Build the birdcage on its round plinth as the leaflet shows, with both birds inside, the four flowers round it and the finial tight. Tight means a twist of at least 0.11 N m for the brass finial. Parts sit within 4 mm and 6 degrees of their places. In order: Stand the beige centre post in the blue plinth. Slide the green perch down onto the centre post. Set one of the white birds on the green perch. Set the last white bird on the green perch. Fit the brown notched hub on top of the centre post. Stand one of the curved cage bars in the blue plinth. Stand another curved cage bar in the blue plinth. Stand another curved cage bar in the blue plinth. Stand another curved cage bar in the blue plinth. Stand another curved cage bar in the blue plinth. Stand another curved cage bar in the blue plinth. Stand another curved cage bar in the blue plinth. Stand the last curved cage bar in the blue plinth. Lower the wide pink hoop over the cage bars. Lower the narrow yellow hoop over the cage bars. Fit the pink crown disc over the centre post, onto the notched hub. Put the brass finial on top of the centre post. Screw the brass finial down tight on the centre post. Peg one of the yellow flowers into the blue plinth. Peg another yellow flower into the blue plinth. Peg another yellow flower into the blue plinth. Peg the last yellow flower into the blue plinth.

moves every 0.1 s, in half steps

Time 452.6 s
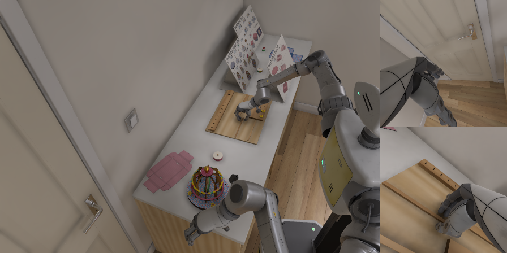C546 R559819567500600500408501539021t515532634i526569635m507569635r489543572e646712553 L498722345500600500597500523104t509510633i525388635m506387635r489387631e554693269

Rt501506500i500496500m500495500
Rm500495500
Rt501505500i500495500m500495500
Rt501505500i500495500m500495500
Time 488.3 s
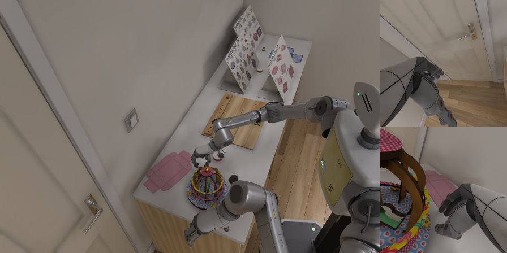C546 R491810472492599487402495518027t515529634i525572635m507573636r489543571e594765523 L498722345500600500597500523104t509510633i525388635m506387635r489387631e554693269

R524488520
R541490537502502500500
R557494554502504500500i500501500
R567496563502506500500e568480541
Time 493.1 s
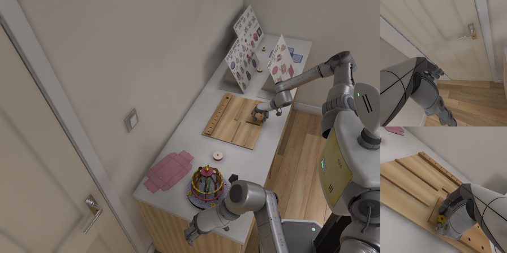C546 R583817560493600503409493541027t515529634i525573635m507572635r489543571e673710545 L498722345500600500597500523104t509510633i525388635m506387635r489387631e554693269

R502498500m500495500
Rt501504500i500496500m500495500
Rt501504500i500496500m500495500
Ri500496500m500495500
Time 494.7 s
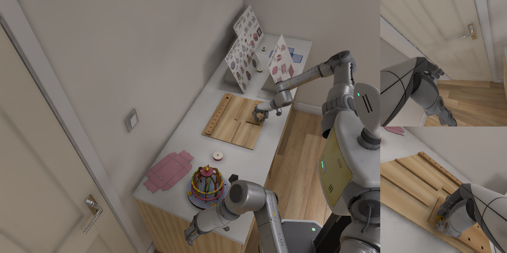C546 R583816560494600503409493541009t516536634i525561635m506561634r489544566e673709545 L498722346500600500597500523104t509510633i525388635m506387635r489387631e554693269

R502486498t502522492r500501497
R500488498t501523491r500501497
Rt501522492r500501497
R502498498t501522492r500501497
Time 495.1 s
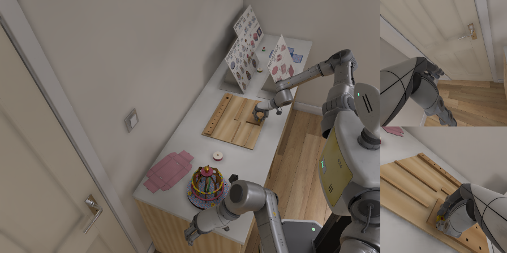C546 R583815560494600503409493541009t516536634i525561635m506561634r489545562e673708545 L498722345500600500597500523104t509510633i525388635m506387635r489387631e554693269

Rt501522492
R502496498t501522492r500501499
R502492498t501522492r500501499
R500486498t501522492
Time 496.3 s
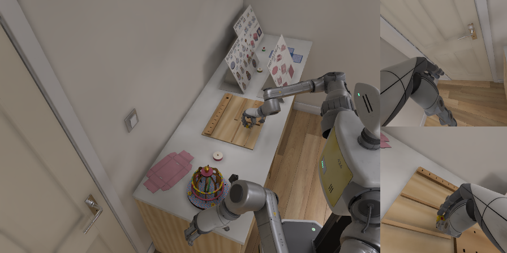C546 R562809542493600502422493562009t516536634i525562635m506561634r489546560e669736541 L498722345500600500597500523104t509510633i525388635m506387635r489387631e553693269

R425488422498530502500t499522492
R431488417498530502500t499522492
R439488413498530502500t499522492e399598466
R446488404498530502500t499522492e381554488
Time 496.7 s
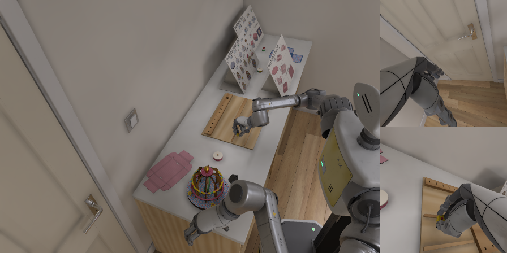C546 R545807522491600502442494581009t516536634i525562635m506561634r489546560e649758536 L498722345500600500597500523104t509510633i525388635m506387635r489387631e553693269

R457490397498530502500t499522492e353490522
R468490398498532502500t499522492e343470523
R482490399498532500500t498522492e351486498
R490490399498530500500t498522492e358494480
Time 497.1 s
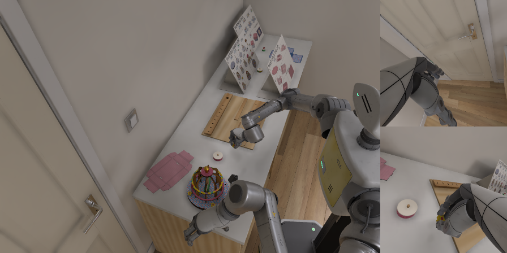C546 R538804499489599503463493593009t516536634i525562635m506561634r489546560e617756538 L498722345500600500597500523104t509510633i525388635m506387635r489387631e554693269

R497492410498522500500t498522492e351454488
R504494427498518498500t498522492e339402499
R507496443498518498500t498522492e344390487
R507496441498520498500t498522492e350402460
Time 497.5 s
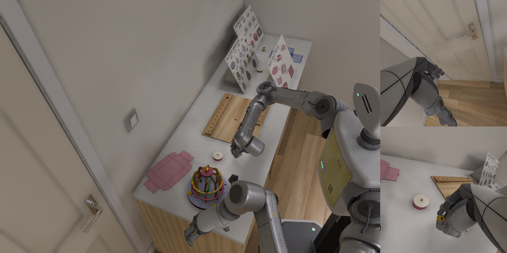C546 R538803483486599504477492597009t516536634i525562635m506561634r489546560e584741535 L498723345500600500597500523104t509510633i525388635m506387635r489387631e554693269

R507496419496526496500t498522492e345420422
R504498403498532498500t497522492e353444394
R497504396500532498500t497522492e378472380
R490512400500530498500t497522492e406488383
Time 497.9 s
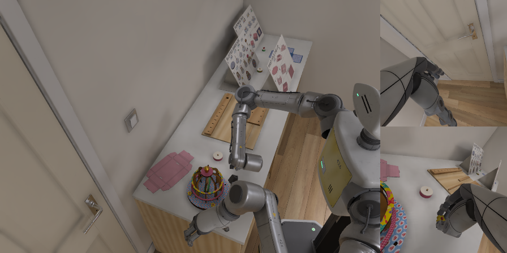C546 R538803465486599506496493600009t516536634i525562635m506561634r489546560e554729514 L498722345500600500597500523104t509510633i525388635m506387635r489387631e554693269

R479524415498530498500t497522492e429492393
R473532434498524498500t497522492e446488410
R468532456498516500500t497522492e465488435
R468530477t497522492e476486456
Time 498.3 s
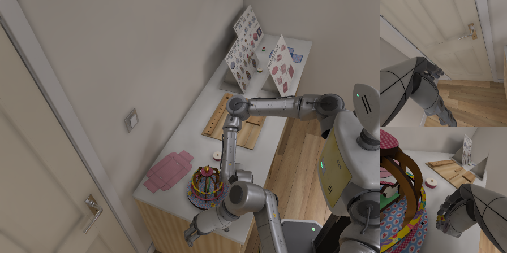C546 R530810449487599509515493599009t516536634i525562635m506561634r489546560e541727494 L498723345500600500597500523104t509510633i525388635m506387635r489387631e554693269

R475524490t496522492e483484469
R484514495t496522492e488484481
R492506499498500500500t496522492e493488489
Rt496522492
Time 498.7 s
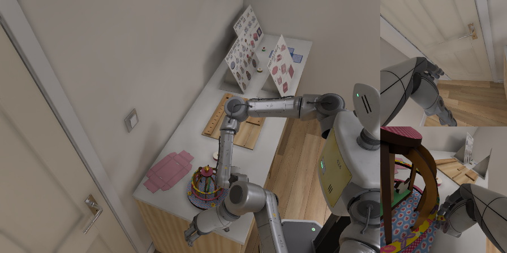C546 R527813448487599509515493599009t516536634i525562635m506561634r489546560e538724488 L498722345500600500597500523104t509510633i525388635m506387635r489387631e554693269

Rt496522492
Rt496522492
Rt496522492
Rt495522492
R504500504t495522492
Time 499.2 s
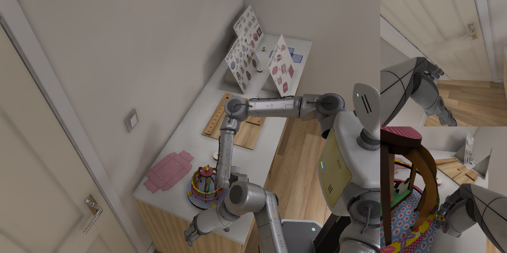C546 R527813448487599508515494599009t516536634i525562635m506561634r489546560e538723489 L498722345500600500597500523104t509510633i525388635m506387635r489387631e554693269

R504500506t495522492
Rt495522492i499489496
Rt495522492
Rt495522492m500489495
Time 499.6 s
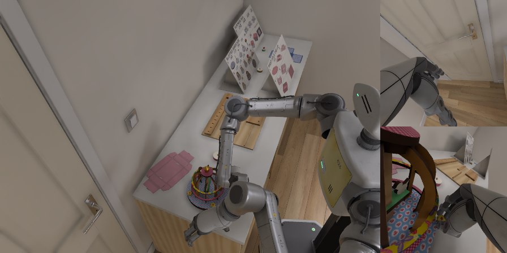C546 R527813448487599508515494599009t516536634i526561635m506561634r489546560e538723489 L498722345500600500597500523104t509510633i525388635m506387635r489387631e554693269

Rt495522492i498490496
R496500500t495522492
R488500499t495522491e493490489
R484500497500498500500t495522491e491484487
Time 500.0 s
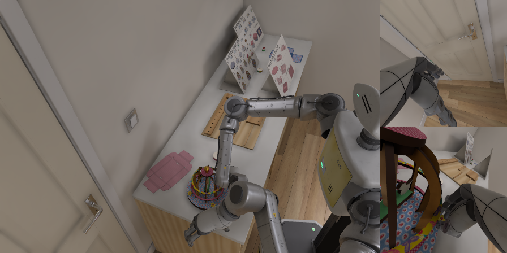C546 R525814448487599508514493599009t516536633i526561635m507561635r489546560e538723488 L498722345500600500597500523104t509510633i525388635m506387635r489387631e554693269

R484498495t494522491e491482485
R492500499t494522492e493488489
R498502500t494522492
R500502502t494522492
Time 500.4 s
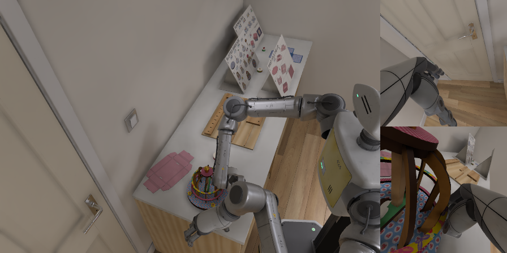C546 R523814447487599508514493599009t516536633i526561635m507561635r489546560e536720486 L498723345500600500597500523104t509510633i525388635m506387635r489387631e554693269

R502502502t494522492
R502502502t494522492
R502502502t494522492
R502502502t494522492
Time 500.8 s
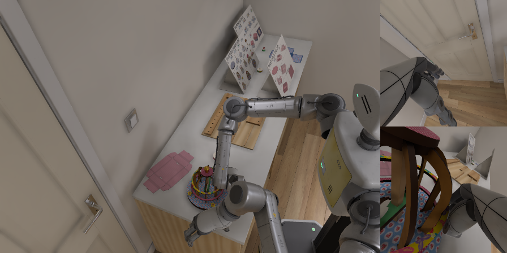C546 R523815448487599508514493599009t516535633i526561635m507561635r489546560e536721485 L498722345500600500597500523104t509510633i525388635m506387635r489387631e554693269

Rt494522492
Rt494522492
Rt494522492
Rt494522492
R502500502t494522492
R502502502t494522492
R502504500t494522492
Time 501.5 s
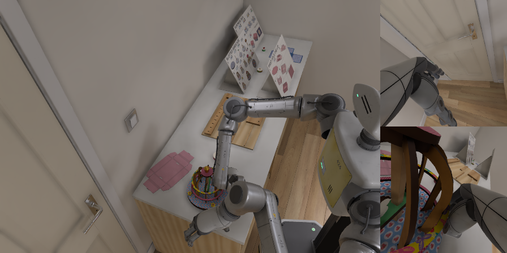C546 R523816448487599508514493599009t516535633i526561635m507561635r489546560e537721485 L498722345500600500597500523104t509510633i525388635m506387635r489387631e554693269

R502504500t496519493i498492497m500490495
R502504502t497509498i499496499m500496498
R502502502t500499500i500501500m499500500
Rm499501500
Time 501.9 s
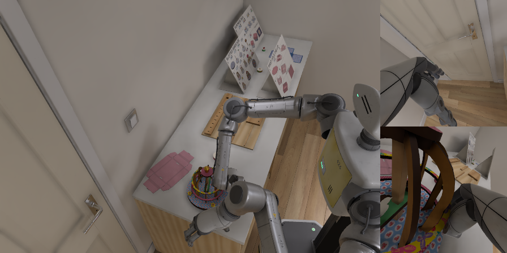C546 R523816447487599508514493599011t516534634i526561635m507561635r489546560e537722485 L498722345500600500597500523104t509510633i525388635m506387635r489387631e554693269

Ri500501500
R502500502t500500499i500501500m500501500
Rt500499500i500502500m500502500
Rt499495500i500507500m500507500r500499502
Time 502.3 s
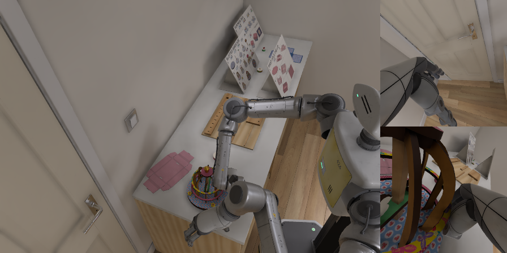C546 R523816447487599508514493599015t516533633i527564635m506564635r489546560e537722485 L498723345500600500597500523104t509510633i525388635m506387635r489387631e554693269

Rt499493501i500509500m500509500r500499505
Rt499493500i499507500r500497507
Rt499494501r500498507
R502494502t499495501r500499506
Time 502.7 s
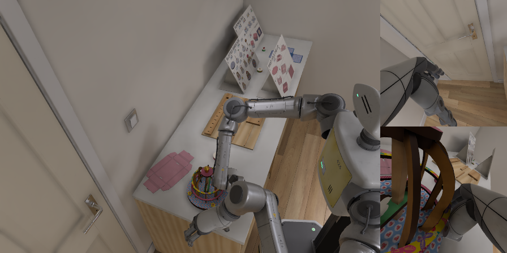C546 R523816447487599508514493599029t515527633i526572635m506572635r489543567e537722485 L498722345500600500597500523104t509510633i525388635m506387635r489387631e554693269

R504488502r500500504
R508484503t500501500
R514480505t501504500r500500501
R525480508t501505500e498482506
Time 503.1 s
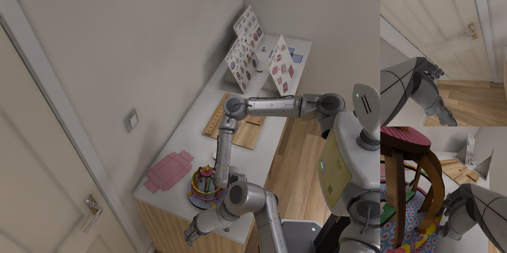C546 R525812448487599508514494599030t515526634i526572635m506572635r489543571e537720486 L498722345500600500597500523104t509510633i525388635m506387635r489387631e554693269

R535480511e494468502
R529484510e496476500
R512492503e498490500
hold
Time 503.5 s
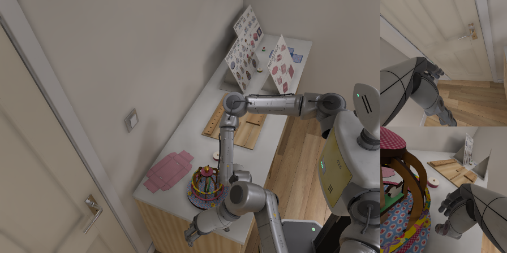C546 R529810449487599508514494599027t515529634i526572635m506572635r489544571e536715487 L498722345500600500597500523104t509510633i525388635m506387635r489387631e554693269

hold
R512490505
R527478508
R538464517e501470516
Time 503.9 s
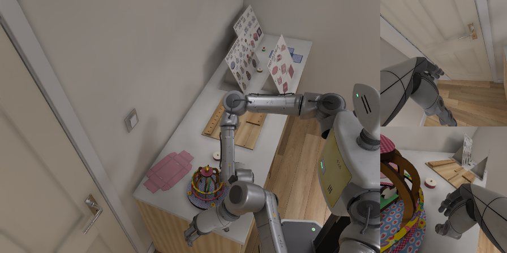C546 R533807450487599508514494599027t515529634i526572635m506572635r489544571e536714488 L498723345500600500597500523104t509510633i525388635m506387635r489387631e554693269

R546452526e499448516
R549444540e505438532
R545436555e516440553
R536436567500500498500e529440566 Le496504502
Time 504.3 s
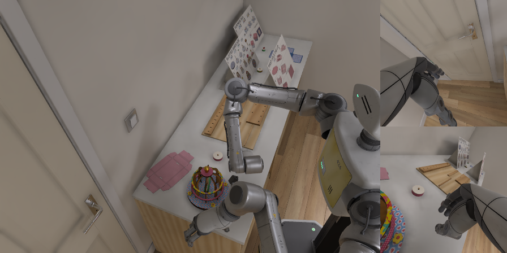C546 R542794460486599508513494599027t515529634i526572635m506572635r489544571e538702495 L498722345500600501597500523104t509510633i525388635m506387635r489387631e554693269

R528438576
R518442579
R513444579
R510450573
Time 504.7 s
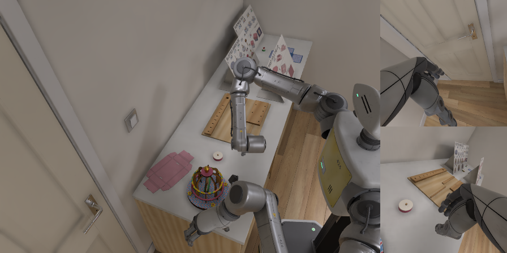C546 R546783475487599507513495599027t515529634i526572635m506572635r489544571e548688512 L498722345500600500597500523104t509510633i525388635m506387635r489387631e554693269

R507458566
R506468554
R506474544
R505486534
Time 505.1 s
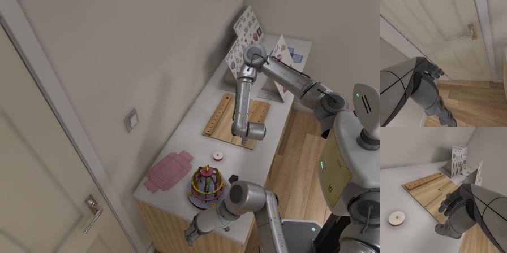C546 R547775488487599507513494599027t515529634i526572635m506572635r489544571e560679524 L498722345500600500597500523104t509510633i525388635m506387635r489387631e554693269

R504496522
R503500510
hold
R502498500
hold
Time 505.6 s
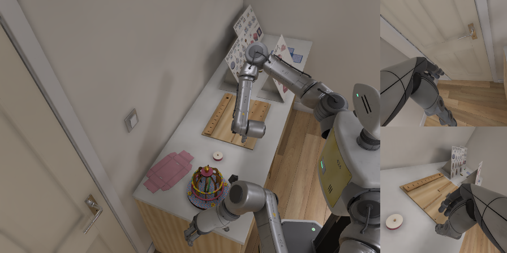C546 R547775490487599508513494599027t515529634i526572635m506572635r489544571e563679526 L498722345500600500597500523104t509510633i525388635m506387635r489387631e554693269

hold
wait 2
R500498498
hold
hold
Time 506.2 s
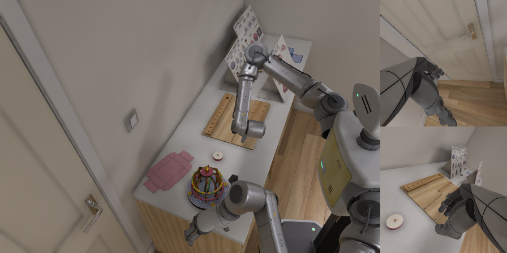C546 R547775490487599508513494599027t515529634i526572635m506572635r489544571e562679526 L498722345500600500597500523104t509510633i525388635m506387635r489387631e554693269

hold
hold
hold
hold
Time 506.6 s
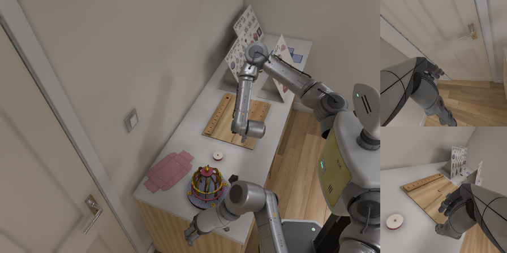C546 R547775490487599508513494599027t515529634i526572635m506572635r489544571e562679526 L498722345500600500597500523104t509510633i525388635m506387635r489387631e554693269

hold
hold
hold
hold
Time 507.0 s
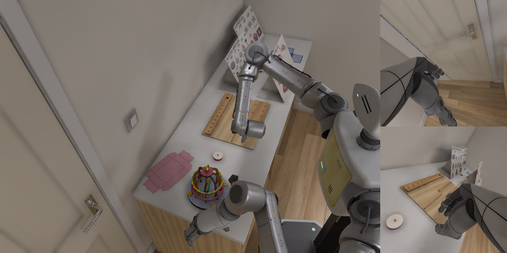C546 R547775490487599508513494599027t515529634i526572635m506572635r489544571e562679526 L498722345500600500597500523104t509510633i525388635m506387635r489387631e554693269

done
